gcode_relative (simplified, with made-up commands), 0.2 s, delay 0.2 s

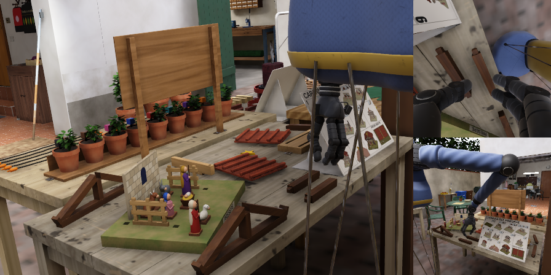R 406 -300 105, -3 23 -97, -94 33 11, 37, tips 0 -31 176, 15 29 178, -15 29 178. Base. Camera -355 817 554, 73 -64 -26, -67 -73 -9

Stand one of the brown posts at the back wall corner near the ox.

G91 G1 X-0.4 Y-5.5 Z-11.4 A1.1 B-2.3 C8.6 S37.1
